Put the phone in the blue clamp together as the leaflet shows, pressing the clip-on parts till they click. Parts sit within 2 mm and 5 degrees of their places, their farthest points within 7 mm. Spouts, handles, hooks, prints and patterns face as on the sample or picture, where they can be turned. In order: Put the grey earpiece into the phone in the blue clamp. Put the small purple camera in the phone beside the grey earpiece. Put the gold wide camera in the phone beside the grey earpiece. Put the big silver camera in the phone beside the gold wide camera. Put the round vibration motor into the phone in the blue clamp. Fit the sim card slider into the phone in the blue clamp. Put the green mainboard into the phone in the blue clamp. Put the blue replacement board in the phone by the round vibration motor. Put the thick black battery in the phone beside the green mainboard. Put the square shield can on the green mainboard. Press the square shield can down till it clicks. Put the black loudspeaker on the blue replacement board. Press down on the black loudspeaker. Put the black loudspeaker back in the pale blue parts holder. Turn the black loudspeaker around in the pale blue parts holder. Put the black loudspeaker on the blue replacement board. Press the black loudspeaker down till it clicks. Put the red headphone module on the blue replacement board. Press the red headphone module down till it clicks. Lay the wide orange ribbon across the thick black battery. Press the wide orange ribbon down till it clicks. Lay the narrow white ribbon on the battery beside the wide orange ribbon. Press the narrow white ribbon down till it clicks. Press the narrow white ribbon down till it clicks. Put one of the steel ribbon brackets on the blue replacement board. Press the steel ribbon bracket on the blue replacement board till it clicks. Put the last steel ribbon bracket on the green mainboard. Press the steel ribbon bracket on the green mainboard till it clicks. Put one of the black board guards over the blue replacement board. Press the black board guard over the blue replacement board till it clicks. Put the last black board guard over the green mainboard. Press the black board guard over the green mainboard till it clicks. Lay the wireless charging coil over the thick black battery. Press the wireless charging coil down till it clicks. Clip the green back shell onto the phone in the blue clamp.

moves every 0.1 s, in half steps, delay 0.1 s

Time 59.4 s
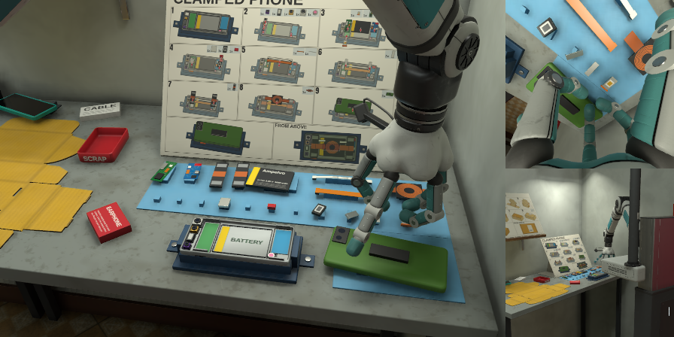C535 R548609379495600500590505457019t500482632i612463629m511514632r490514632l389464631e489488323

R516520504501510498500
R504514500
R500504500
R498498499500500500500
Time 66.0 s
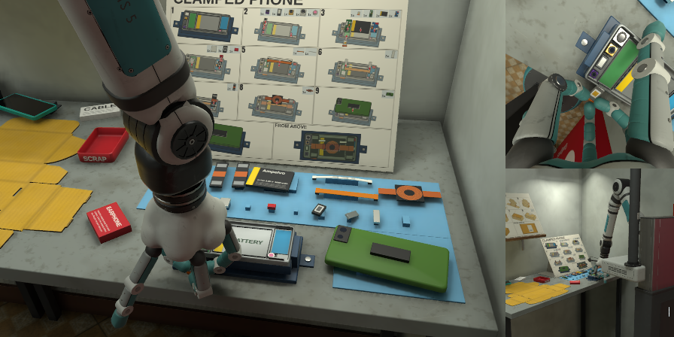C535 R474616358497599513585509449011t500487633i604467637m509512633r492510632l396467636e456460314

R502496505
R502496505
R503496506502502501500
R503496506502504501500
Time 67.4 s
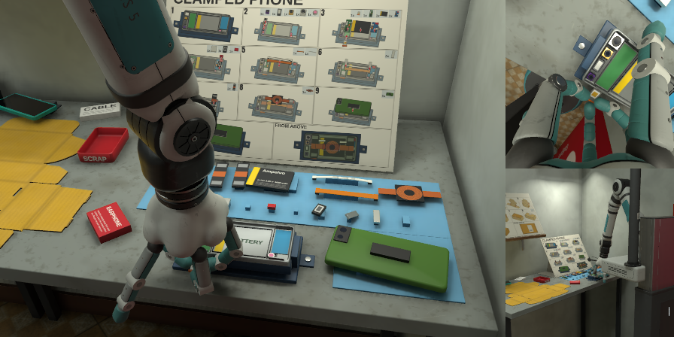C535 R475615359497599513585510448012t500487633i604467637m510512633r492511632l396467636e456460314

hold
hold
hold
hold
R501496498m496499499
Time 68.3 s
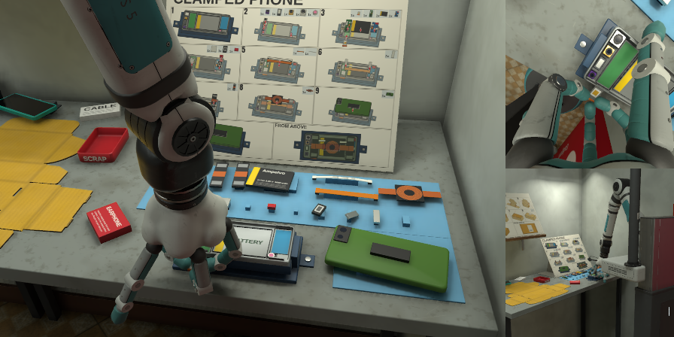C535 R474615359497599513585510448011t500487633i604467637m510512634r493510632l396467636e455460313

hold
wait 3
R504498497
hold
hold
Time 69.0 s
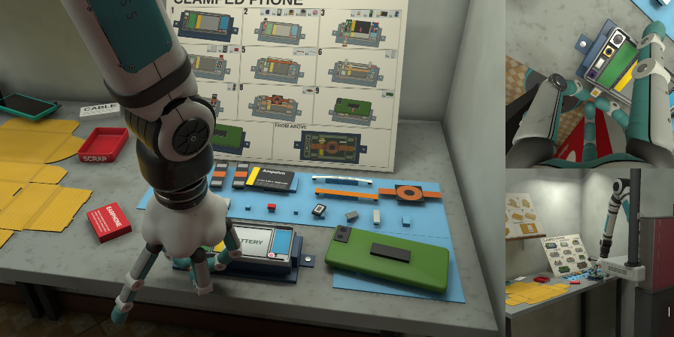C535 R475615358497599513585510448011t500487633i604467637m509512634r493510632l396467636e456460313

hold
R501498498501496498500
R502498501501490498500m496499498r501500500
R501500503
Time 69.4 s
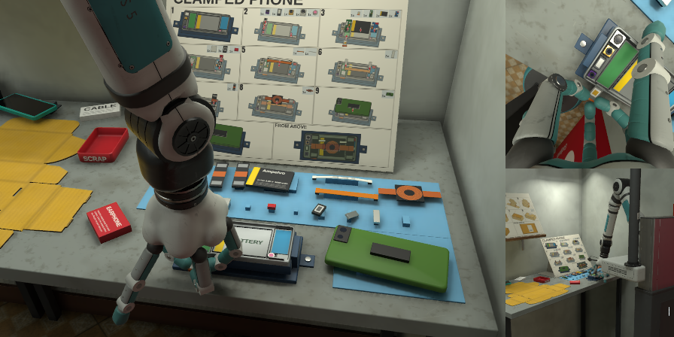C535 R475615359497599513587509451011t500487633i604467637m509512634r493510632l396467636e456460313

R501500503500496500500
R503498504
R504498505t500501499m498497497r503499498
R503498506
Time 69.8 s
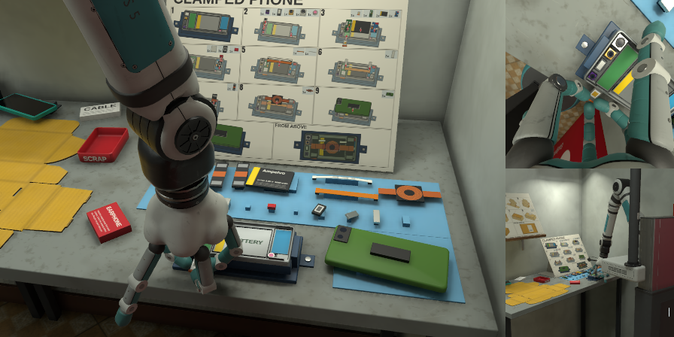C535 R475615359496599513587509452012t500487633i604467637m507513634r491511633l396467636e456460314

hold
hold
R503496504
hold
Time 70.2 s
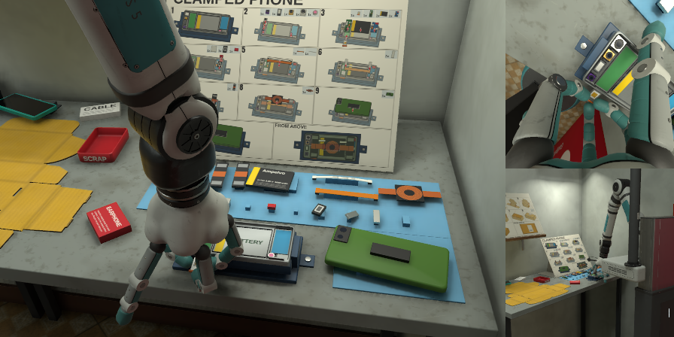C535 R475615360496599513587509452012t500487633i604467637m507513633r490511634l396467636e456461314

hold
hold
R501498498
R500498496
R499498493
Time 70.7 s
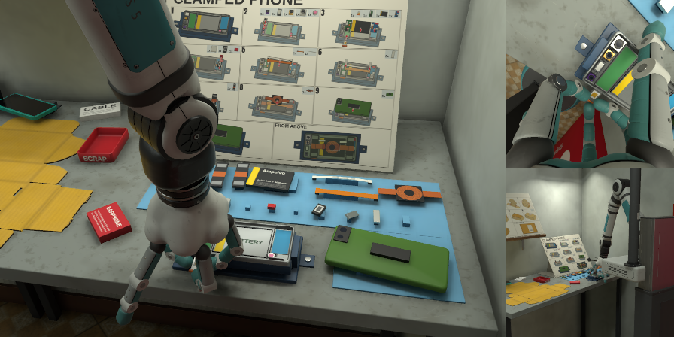C535 R475615359497599513587509452012t500487633i604467637m507513633r491511633l396467636e456461314

R498500490
R498500490
R498500490
hold
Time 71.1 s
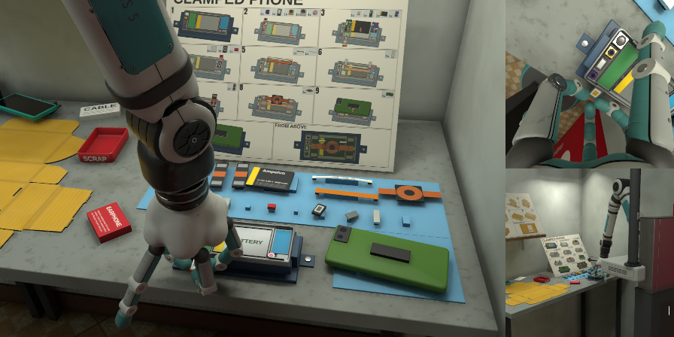C535 R475615358497599513587509452011t500486633i604467637m509512633r493510632l396467636e456460313

hold
hold
hold
hold
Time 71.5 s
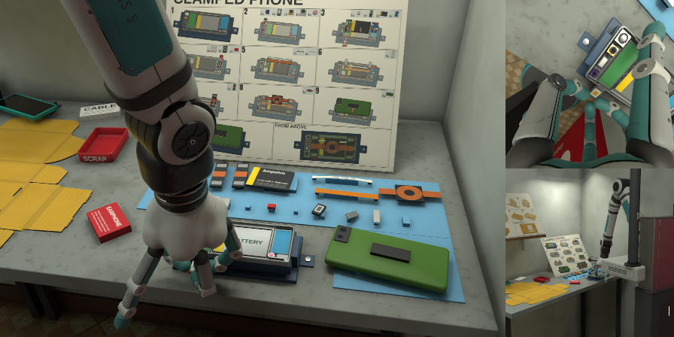C535 R475615358497599513587509452011t500486633i604467637m509512633r493510632l396467636e456460313

hold
R501500498
hold
R501500498498500499500
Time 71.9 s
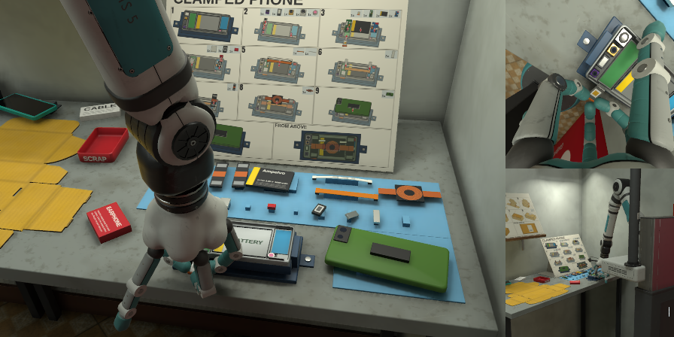C535 R475616358497599513587509452011t500486633i604467637m509512633r493510632l396467636e456460313

R500500500498498499500
R502500501497498501500
R502498501
R501498503
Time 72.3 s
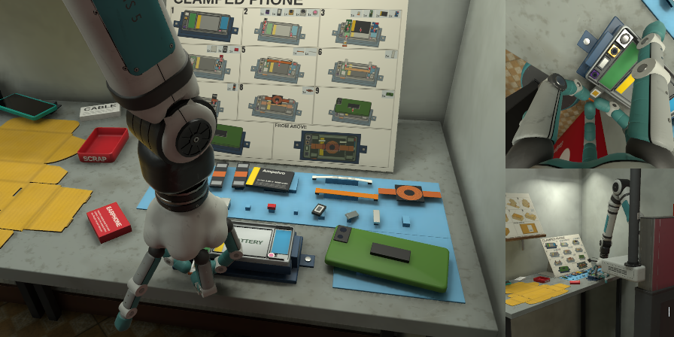C535 R475616358496599511588508453011t500486633i604466637m508512633r493510632l396467636e456461314

R501496503498500499500
R503496504497500501500m499497498r501499499
R503496504497500501500
R502498501
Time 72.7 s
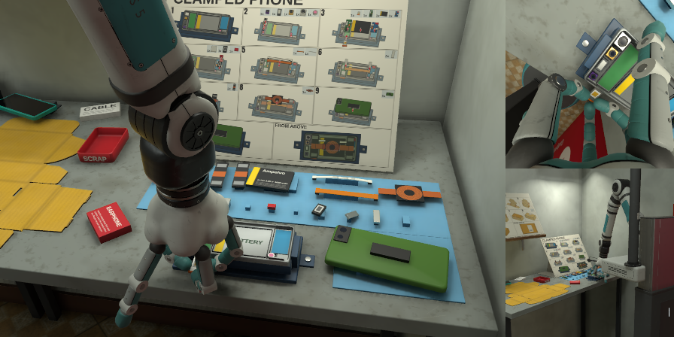C535 R475616359496599510588508453012t500487633i604467637m508512633r492510632l396467636e456461315

hold
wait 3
R501498498
R501498494
R500498491503500499500
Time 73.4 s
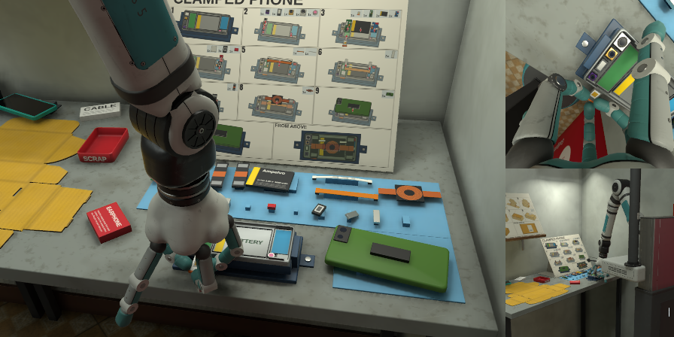C535 R475615359496600509588508453012t500487633i604467637m508512633r492510633l396467636e456461315

R498498490
hold
hold
hold
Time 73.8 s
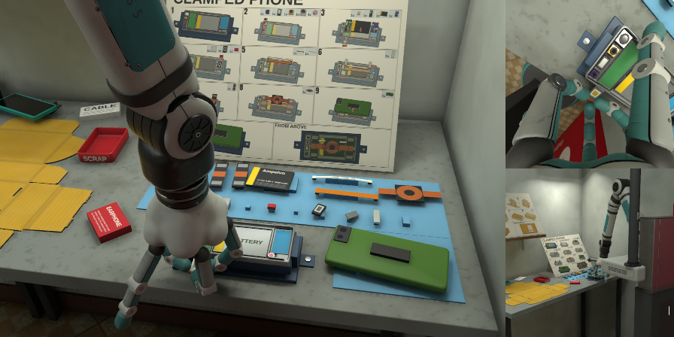C535 R475615358497599510588508453011t500486633i604467637m509511633r493510632l396467636e456461314

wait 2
R500500500
Rm498499499
R501498503
R501498503
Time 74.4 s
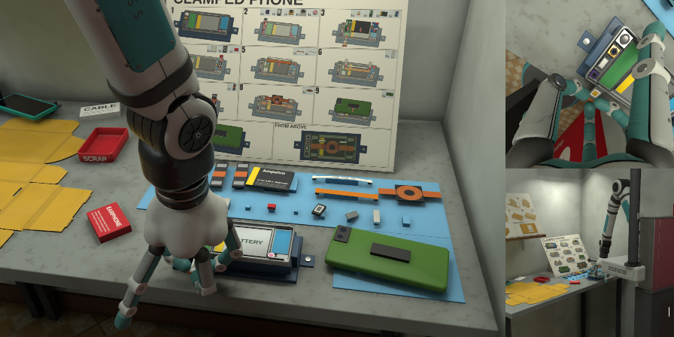C535 R475616358497599510588508453011t500486633i604467637m509511633r493510632l396467636e456461314

R501498503
R501498503
R503498504
R503498504
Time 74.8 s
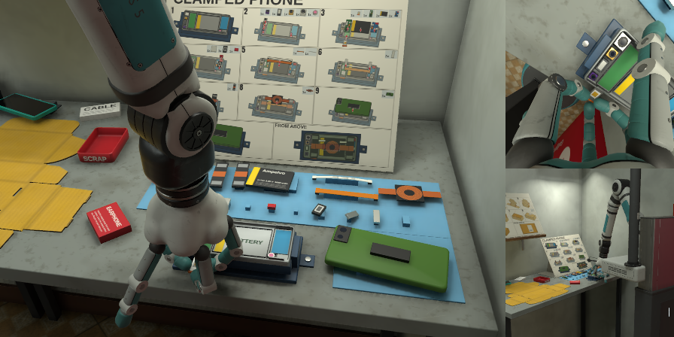C535 R475615359497599510588508453011t500487633i604467637m508512633r491510633l396467636e456461315

hold
hold
hold
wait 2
R500496500
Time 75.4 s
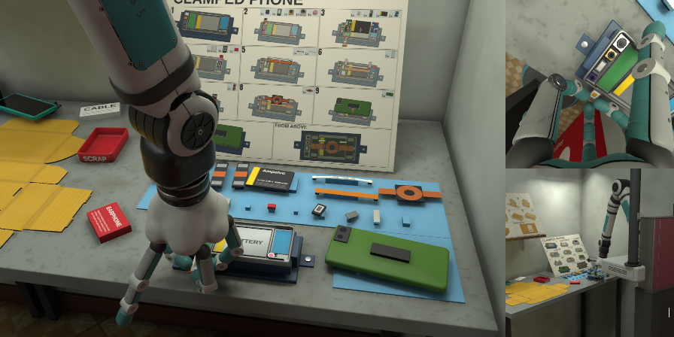C535 R475616359496599510588508453012t500487633i604467637m507513633r491511633l396467636e456461315

R499496497
R500496496m501497499r504498497
R499498493m500497499
R498498492
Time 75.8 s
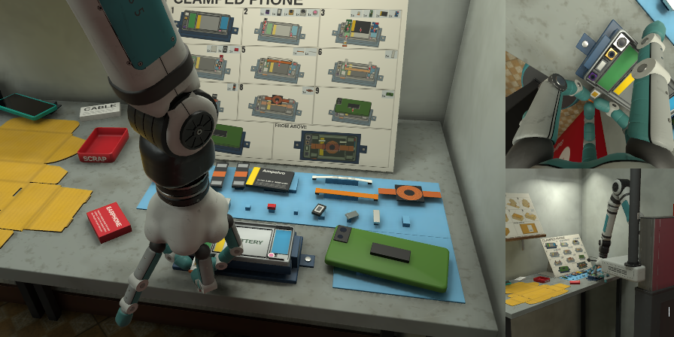C535 R475615359497599510588508453012t500487633i604467637m508512633r492510632l396467636e456461314

R498498492m499498499
Rr502499499
Rm497498498r500500501
hold
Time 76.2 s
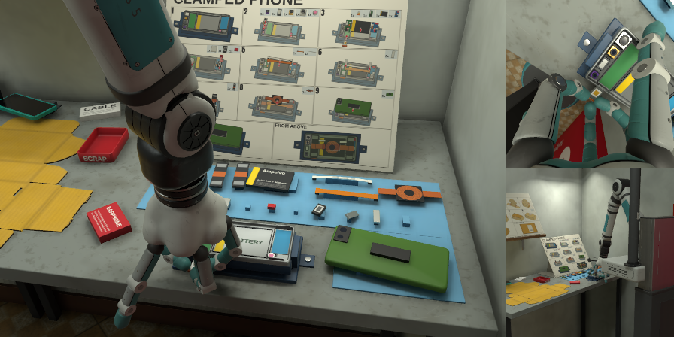C535 R474615358497599510588508453010t500487633i604467637m510512634r494509631l396467636e455461314

hold
hold
R501500498
R502498501
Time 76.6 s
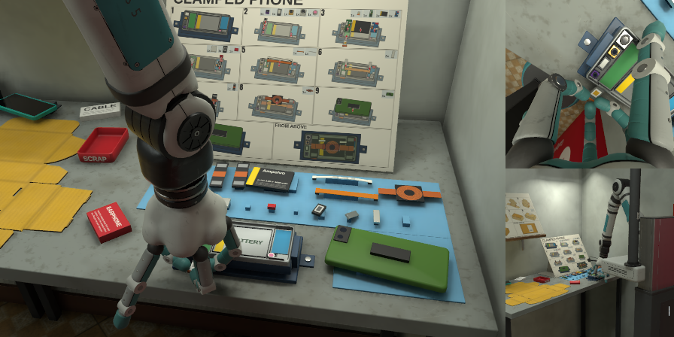C535 R474615358497599510588508453011t500487633i604467637m509512634r494509631l396467636e455461314

R502498501
R502498501
R502498501
R501498503
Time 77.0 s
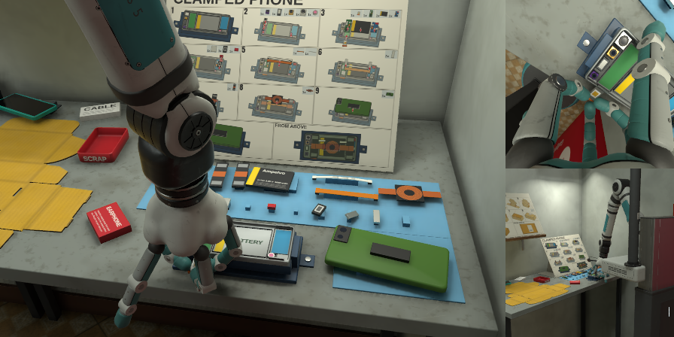C535 R475615359497599510588508453010t500487633i604467637m508512633r494509632l396467636e456461314

Rt500501499r500499500
R502498501
Rt500499501i509497492m500499500r500501501l491497493
Rt500501500i507497493m499499499r501500500l494498495
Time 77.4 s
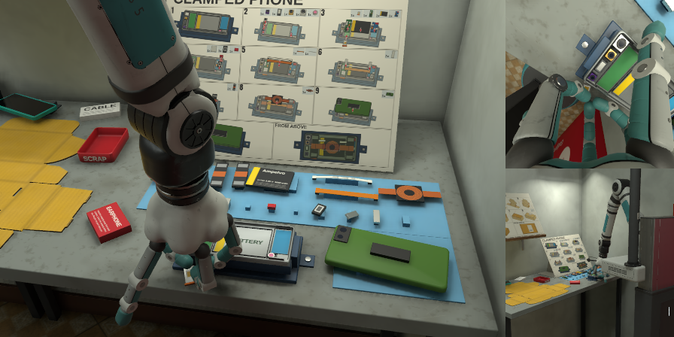C535 R475615359497599510588508453008t500488632i605466636m508510633r493509632l394466635e456461314

Ri505498496m499499499l498499499
Ri501499499m499499499l502500501
Rl501500500
Rt500499501i504499496m499500500l495498495
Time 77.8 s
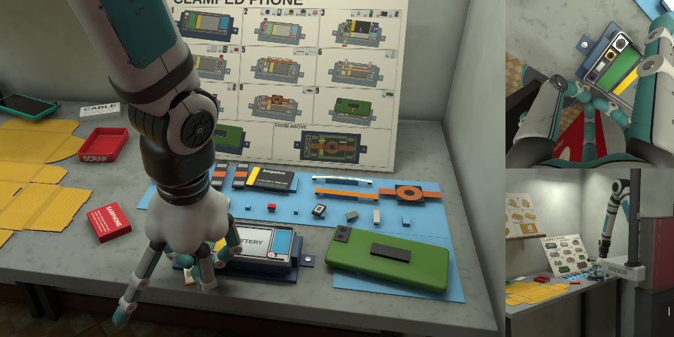C535 R475615359497599510588508453007t500489632i609464633m508510632r493509632l392465634e456461315

Rt500501500i502499498m499499499l497499498
Ri501500499l501500501
R499496497i497501502l504501504
R499484497t500498500i498501502m500501500r500501500l502501502
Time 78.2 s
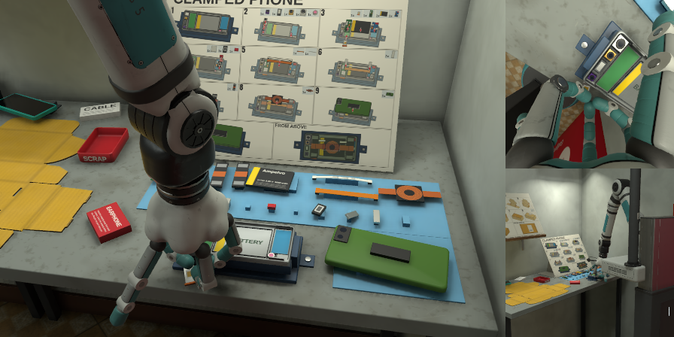C535 R475615359497599510588508453006t500490632i611464631m507510632r493509632l390464632e456461315

R501470498502498501500t500494500i501500499m502503500r497504500l498500498
R503468495501484498500t500492501i504499497m503505501r496506501l496499496
R507476490498468495500
R510488490498450495500l498499498
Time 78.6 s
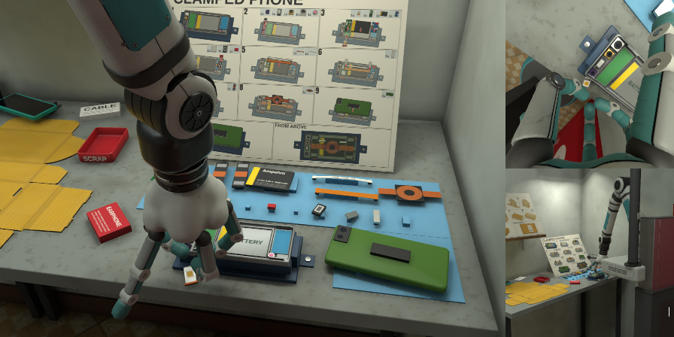C535 R475609359497599510593506464018t500483632i612464630m510513633r490513633l392465633e453458310

R513494489498438495500l498499498
R514498487497434494500
R512498486497434494500
R512500486497434494500l496499496
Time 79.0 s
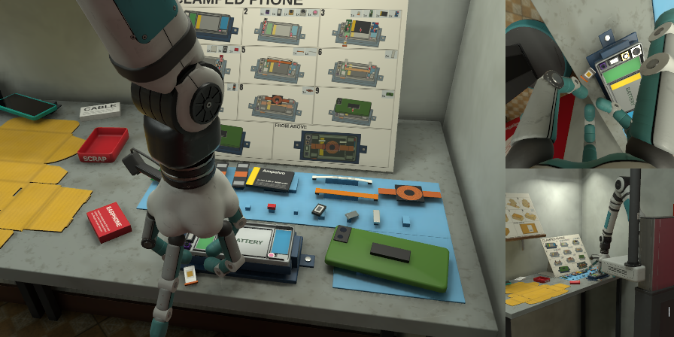C535 R478609357497600507600502504020t500482633i613463629m511514633r489515633l392465634e454458309

R512498486497434494500
R514498487496434495500
R514498487497436496500
R513500484497436496500
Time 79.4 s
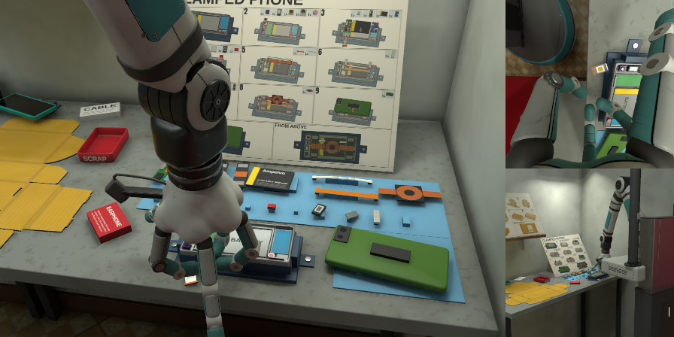C535 R481609354499600503583499556020t500482633i613463629m511514633r489515633l392465634e455458309

R512498486497436496500
R510498490496446498500
R508498493496462498500
R506500494498480499500
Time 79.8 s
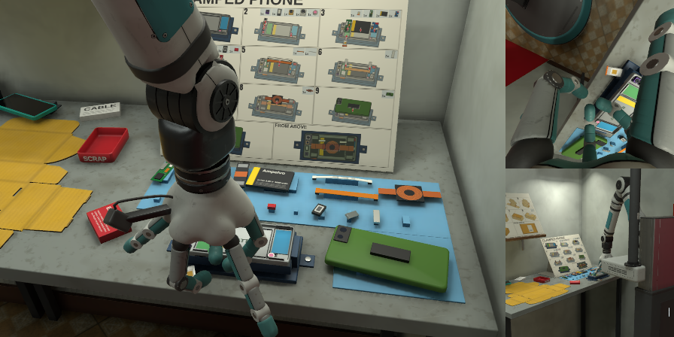C535 R483609352500600501557500582020t500482633i613463629m511514633r489515633l392465634e455458308

hold
R499498497
hold
hold
